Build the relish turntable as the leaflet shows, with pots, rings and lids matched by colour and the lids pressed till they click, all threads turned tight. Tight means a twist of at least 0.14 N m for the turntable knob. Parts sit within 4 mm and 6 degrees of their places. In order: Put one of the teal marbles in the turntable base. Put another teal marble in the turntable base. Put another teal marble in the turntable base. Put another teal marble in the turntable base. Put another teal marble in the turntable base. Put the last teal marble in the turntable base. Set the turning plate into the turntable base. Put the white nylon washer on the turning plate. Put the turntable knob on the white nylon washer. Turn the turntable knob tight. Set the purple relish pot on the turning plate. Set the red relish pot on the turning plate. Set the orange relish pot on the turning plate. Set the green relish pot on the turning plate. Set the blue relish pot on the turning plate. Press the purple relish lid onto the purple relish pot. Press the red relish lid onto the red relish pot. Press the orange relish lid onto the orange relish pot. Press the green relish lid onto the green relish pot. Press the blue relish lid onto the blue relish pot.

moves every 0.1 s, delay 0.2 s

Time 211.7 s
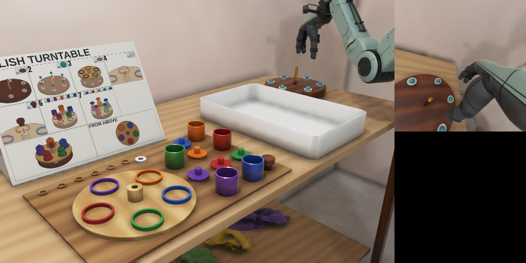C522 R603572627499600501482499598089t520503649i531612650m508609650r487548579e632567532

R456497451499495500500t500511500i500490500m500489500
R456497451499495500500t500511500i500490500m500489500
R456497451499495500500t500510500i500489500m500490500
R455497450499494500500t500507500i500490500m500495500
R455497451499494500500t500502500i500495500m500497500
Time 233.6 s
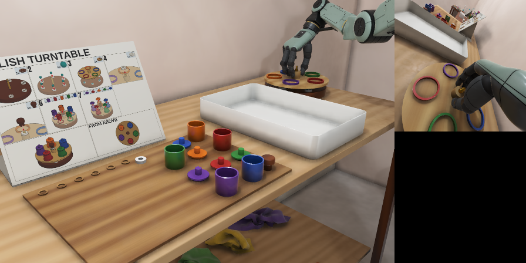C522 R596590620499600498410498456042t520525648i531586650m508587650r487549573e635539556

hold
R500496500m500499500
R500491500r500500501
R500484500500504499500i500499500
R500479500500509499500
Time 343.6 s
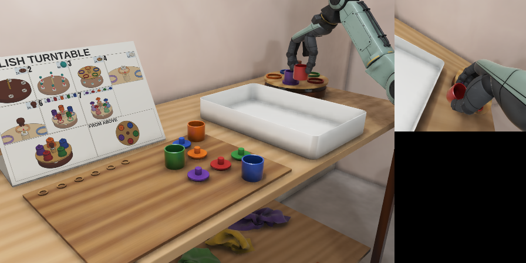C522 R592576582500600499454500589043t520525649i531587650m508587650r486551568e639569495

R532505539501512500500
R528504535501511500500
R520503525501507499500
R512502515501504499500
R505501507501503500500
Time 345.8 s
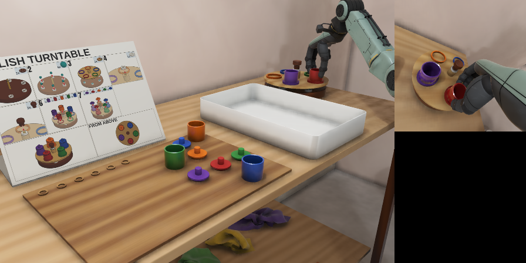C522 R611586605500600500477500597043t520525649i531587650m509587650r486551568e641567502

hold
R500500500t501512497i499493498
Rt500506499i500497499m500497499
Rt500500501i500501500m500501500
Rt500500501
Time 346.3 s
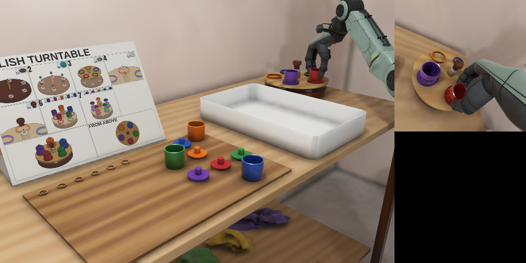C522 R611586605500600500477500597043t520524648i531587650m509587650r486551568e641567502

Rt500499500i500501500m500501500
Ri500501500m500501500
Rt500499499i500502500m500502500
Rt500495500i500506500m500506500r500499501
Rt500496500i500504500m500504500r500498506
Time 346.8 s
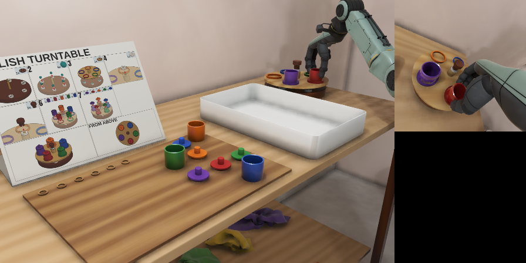C522 R611586605500600500477500597048t520522649i531589650m509589650r486551568e641567502

R500500500t500498500r500497508
Rr500498508
Rr500499506
hold
hold
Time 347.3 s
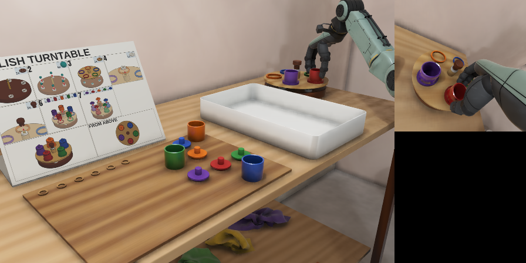C522 R611586605500600500477500597055t520519649i531593650m509593651r487548577e641567502

R500493500i500499500m500499499
R499486499t500499500i500501500m500501499
R495477496500498500500t500497500i500503500m500503500r500500501
R489472490500496500500
R476480479500493500500
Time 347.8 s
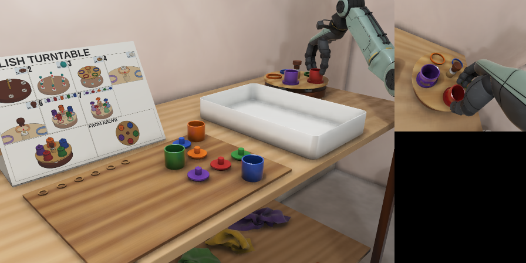C522 R610582605500600500476500597055t520519649i531593650m509593650r487548579e641567503

R465492469499491499500
R461498465499490499500t500499500
R461499464499489500500
R461499465499488501500
R461499465499488501500
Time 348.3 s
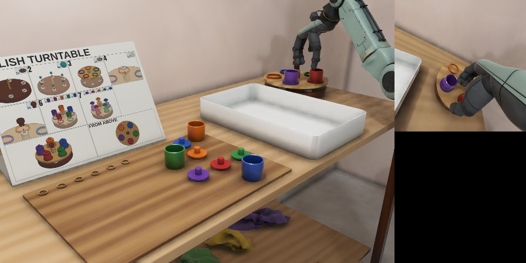C522 R592574588501600500460500591060t519516649i531596650m509596650r487548580e636568499

R461499465499489500500
R461499465500489500500
R461499465500489501500
R461499465499489501500
R461500466499489501500
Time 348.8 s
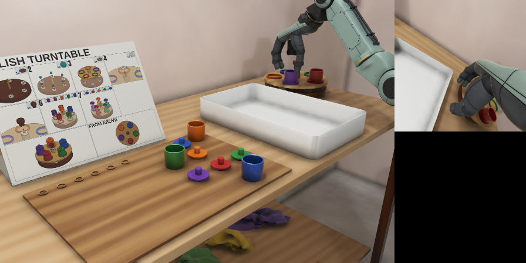C522 R571574569501600501441500581061t519516649i531596650m509596650r487548580e632569492

R461501466499489501500
R462503465499489500500
R462504466499489500500
R461506466500489501500
R461509466500489501500
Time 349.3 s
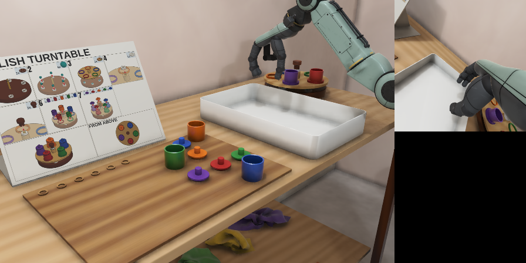C522 R549575549501600500425501566061t519516649i531596650m509596650r487548580e627569488

R462510466499489501500
R463511466499489501500
R463511466500489501500
R462511467500489501500
R462511467499489501500
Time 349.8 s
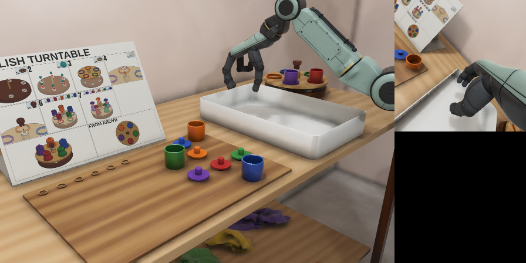C522 R528580530501600500413500549061t519516649i531596650m509596650r487548580e621568484

R462511466499489501500
R462510466500489501500
R462510467500490501500
R464510469499490501500
R469509472499491501500
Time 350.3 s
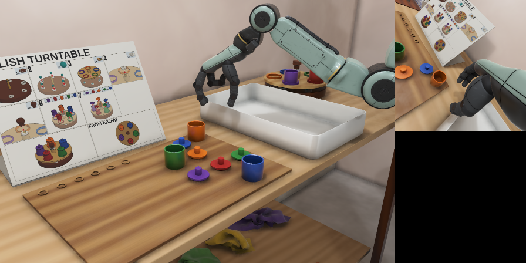C522 R507586511501600501405501530061t519516649i531596650m509596650r487548580e611565481

R478506481500494501500
R487503489500496501500
R494502495
hold
hold
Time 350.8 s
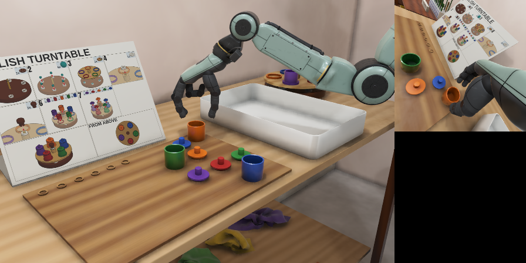C522 R497589501501600500402501520061t519516649i531596650m509596650r487548580e605562479

hold
hold
R500500500
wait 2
R500503500
R500508500
R500514500
R500518500
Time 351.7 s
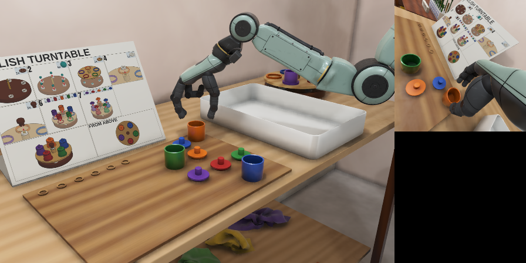C522 R496590501500600500402500520061t519516649i531596650m509596650r487548580e605563479

R500516500
R500511500
R500507500
R500506500
hold
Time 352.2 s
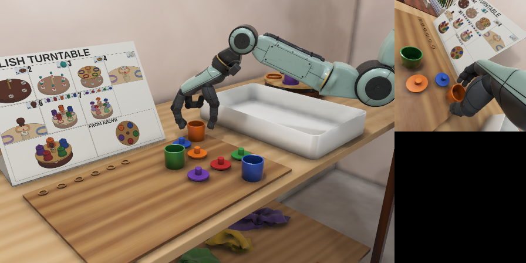C522 R496597501501600500402501520061t519516649i531596650m509596650r487548580e607563479

hold
Rt500502500i500498500m500498500
Rt500506500i500494500m500494500
Rt500509500i500491500m500491500
Rt500511500i500490500m500490500
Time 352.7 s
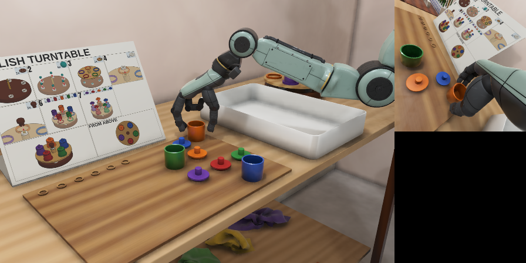C522 R496599501500600500402500520056t520518649i531594650m509593650r487548580e607564479

Rt500509500i500494500m500494500
Rt500500499i500498499m500498499
Rt500505499i499496499m499497498r500501498
Rt501511498i499494499m499495498r500500496
Rt501513498m500495498
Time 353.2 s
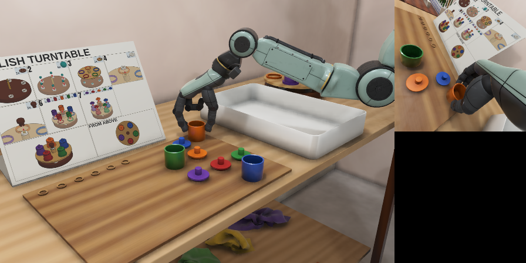C522 R496599501500600500402500520045t519522649i531587650m508587650r487548579e607564479

R500497500t501514498i499493499m500494499r500500496
R500493500m500493499r500500497
R500488501r500500497
R500485501r500501497
R500486500
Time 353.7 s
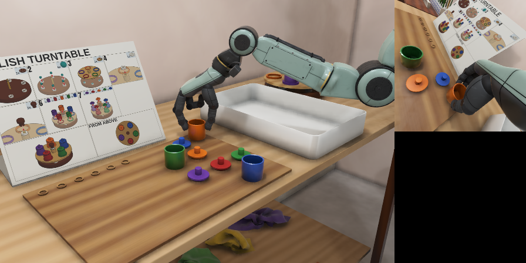C522 R496596501500600500402500520043t520524649i531586650m508586650r487548574e607563479

R500490500r500501497
hold
R500499500r500501497
hold
hold
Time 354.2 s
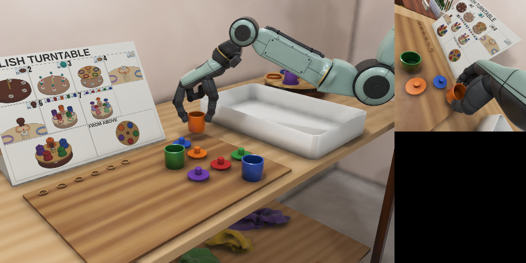C522 R496592501500600500402500520043t520524649i531586650m508586650r486550569e606563479

R503496504500501500500r500501499
R507492510500502500500
R512487519500504500500
R518481527500506500500
R522477533500508500500
R523476537500508500500
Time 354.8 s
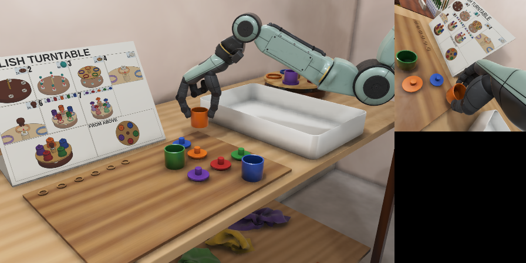C522 R500588507500600500403500524043t520524649i531586650m508586650r486551567e607563482

R524478539500509499500
R525481539500509499500
R526484541500509499500
R527488542500509499500
R527492542500510500500
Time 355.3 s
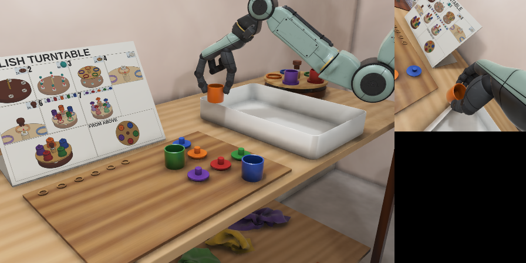C522 R514576528500600500408500540043t520524649i531586650m508586650r486551567e610563489

R527496542501510500500
R528499543501510499500
R528500543500510499500
R527501543500510500500
R527502542501509500500
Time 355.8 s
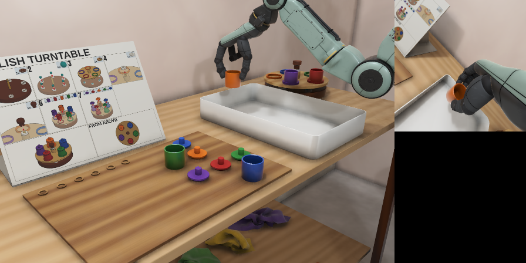C522 R529573552500600500417500556043t520524649i531586650m508586650r486551567e614563496

R528502542501509499500
R528503542501510499500
R527503542501510500500t500513498m500494498
R527503542500510500500
R527504543500510500500
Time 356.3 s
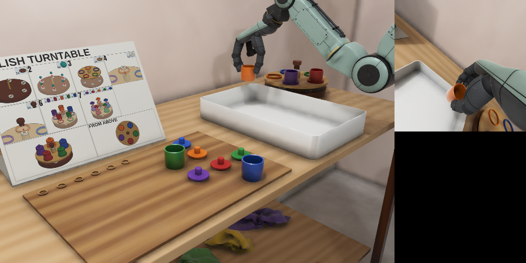C522 R544575576500600500429500571043t520524649i531586650m508586650r486551567e619562504

R528504543501510500500
R528504542501509499500
R527504542501509499500
R527504542501510500500
R527503541501510500500
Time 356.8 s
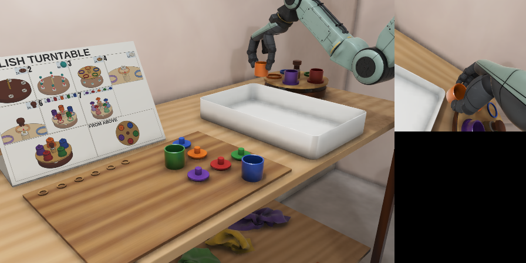C522 R559577600500600499443501582043t519524649i531586650m508586650r486551567e622558514

R525503538501509500500
R522503534501508500500
R515502524501506500500
R509501514
R503500506501501500500
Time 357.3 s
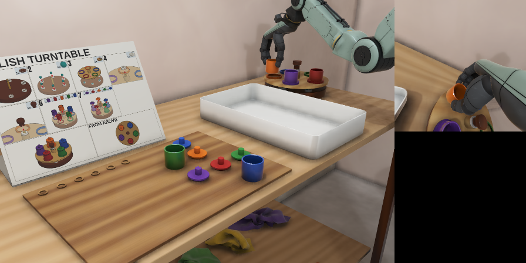C522 R573579621500600499458501591043t519524649i531586650m508586650r486551567e624553524

R501500501
R500499500
hold
hold
hold
hold
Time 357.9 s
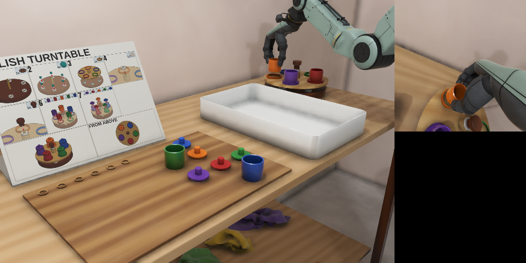C522 R574579623500600500460500592043t519524649i531586650m508586650r486551567e624552525

R500505500
R500509500
R500512500
R500511500
R500509499
R500506500
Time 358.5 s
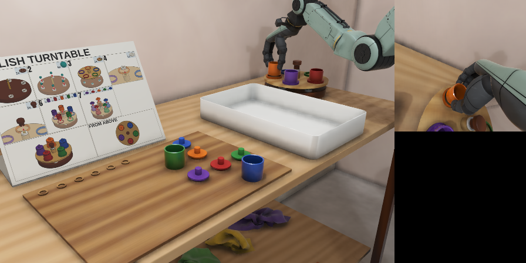C522 R574584623500600499460500591043t519524649i531586650m508586650r486551567e625553523

R500503500
R500501500
hold
hold
hold
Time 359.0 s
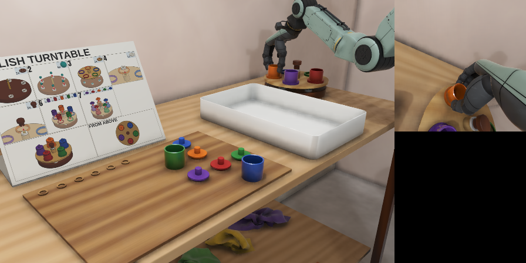C522 R574586623500600500460500591043t519524649i531586650m508586650r486551567e625554523

Rt500507499i500496499m500497499
Rt499500500i500499500m500499500
Rt500499500i500501500m500501500
hold
Rt500499500i500501500m500501500
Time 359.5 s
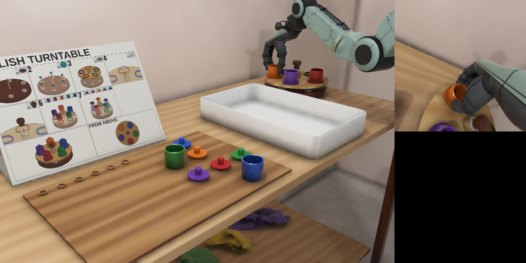C522 R574586623500600500460500591046t519522649i531587650m508587650r486551567e625554523

Ri500502500m500501500
Rt500495500i500506500m500506500r500500501
Rt501496500i500505500r500498506
Rt501498500r500499506
Rt500501500m500501500r500499507
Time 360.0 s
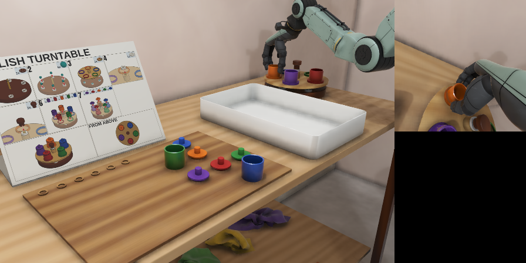C522 R574586623500600500460500591055t519518649i531592650m508592650r487551569e625554523

Rr500499506
Rt500501500r500499505
Rr500499503
hold
Rr500500501
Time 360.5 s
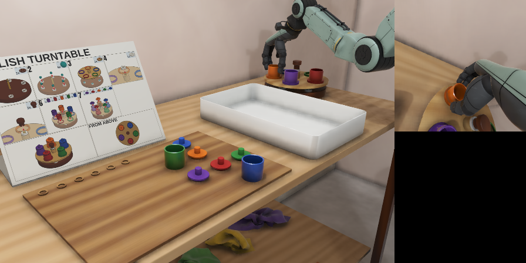C522 R574586623500600500460500591055t519519649i531593650m508593650r487548579e625554523

R500497500
R500491500
R498482497
R495472492500499500500
R489474481500496500500t500497500i500503500m500503500
R481486466500492499500
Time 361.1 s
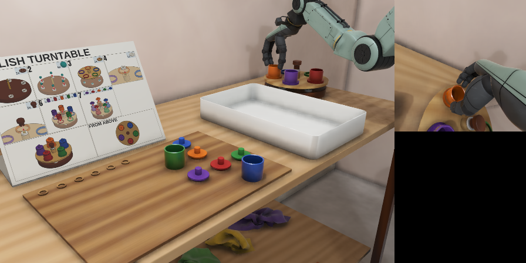C522 R573578622500600500459500591055t519519649i531593650m508593650r487549580e624553524

R476497456500490499500
R474500454499490500500
R474500455499490500500
R474499455499490500500
R474499454499490500500
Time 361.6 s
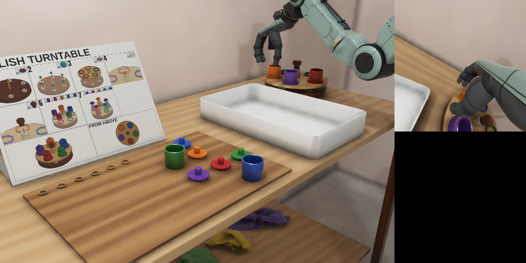C522 R561574600500600501444499583061t519516649i531596650m508596650r487549580e622559513

R474499455499490500500
R474499455499490500500
R474500455499490500500
R475499455499490500500
R475499455499491500500
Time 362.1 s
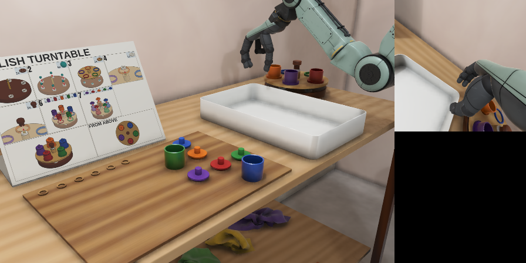C522 R547574575500600501430499571061t519516649i531596650m508596650r487549580e620563502

R474499455499491500500
R474500455499490500500
R475501455499490500500
R475501456499490500500
R475503456499490501500
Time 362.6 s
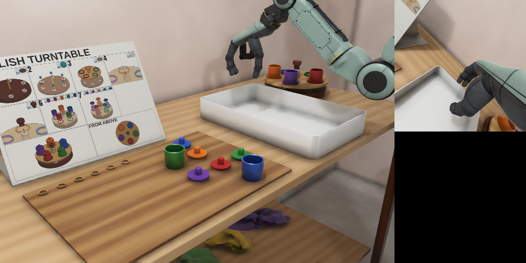C522 R533574549501600500418500557061t519516649i531596650m508596650r487549580e617565493

R475505456499490501500
R475506456500490500500
R475507456500491500500
R475509456499491500500
R475509456499490501500
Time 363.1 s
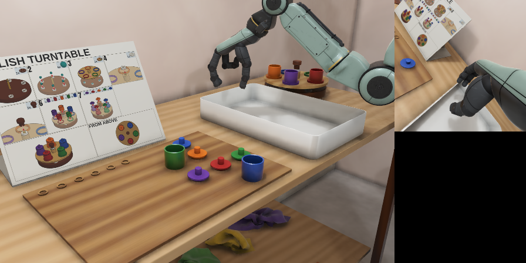C522 R519576524501600501409500541061t519516649i531596650m508596650r487549580e614565485

R475509456499490501500
R475508456499490500500
R475508456500491501500
R475509457500491501500
R475509456499490501500
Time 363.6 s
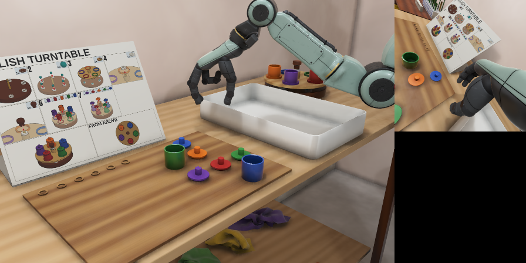C522 R505581500501600501403500523061t519516649i531596650m508596650r487549580e609564478

R475508456499490501500
R475508457500491501500
R475508457500491501500
R476508458499491500500
R478507461499491501500
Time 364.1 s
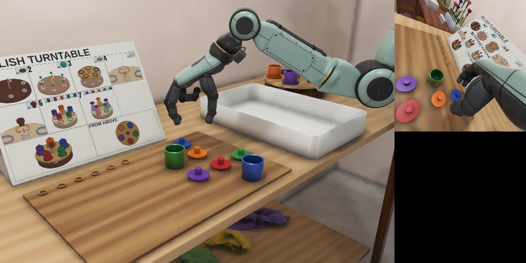C522 R492586475500600501400500505061t519516649i531596650m508596650r487549580e601561472

R482505469499493501500
R489504481500496501500
R494501491500498501500
R498501496
hold
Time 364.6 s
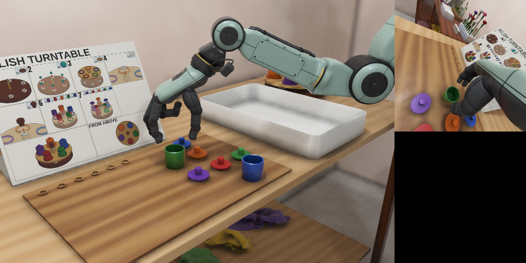C522 R483589460501600501400501494061t519516649i531596650m508596650r487549580e595558467

hold
hold
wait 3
R500503500
R500508500
R500514500
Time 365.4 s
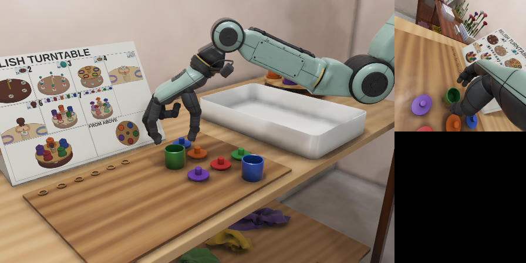C522 R483590460500600500400500494061t519516649i531596650m508596650r487549580e595558467

R500517500
R500515500
R500511500
R501508500
R500506500
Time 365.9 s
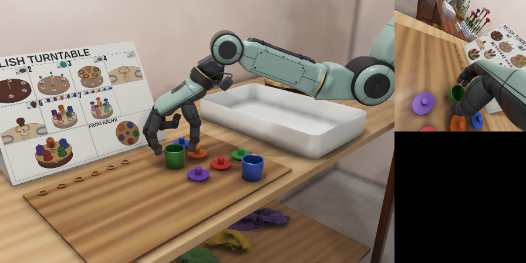C522 R483597460500600500400500494061t519516649i531596650m508596650r487549580e597559467

hold
hold
Rt500503500i500498500m500498500
Rt500506500i500494500m500494500
Rt500509500i500491500m500491500
Rt500511500i500490500m500490500
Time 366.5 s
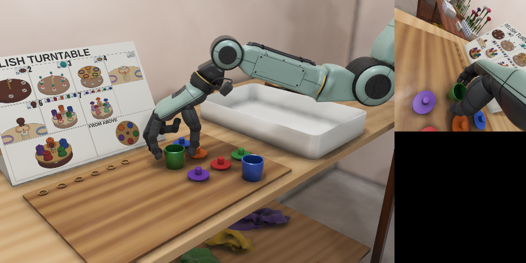C522 R483599460500600500400500494058t519518649i531595650m508595650r487549580e597559467

Rt500504500i500494500m500494500
Rt500500499i500498499m500498499
Rt501505499i499497499m500497498r500500499
Rt501511498i499496499m500495498r500500496
Rt501514498i499494499m500494498
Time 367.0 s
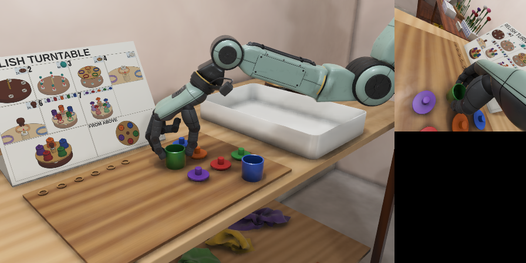C522 R483599460500600500400500494045t519523649i531586650m508587650r487549579e597559467

R500497501r500500496
R500493501t501513498i499493499m500493499r500500497
R500488500r500500497
R500485500r500501497
R500486500
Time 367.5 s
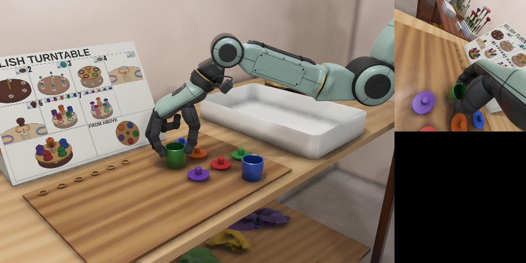C522 R483596460500600500400500494043t520524649i531586650m508587650r487549573e597559467

R500490500r500501497
R500495500
Ri500494499r500501497
hold
hold
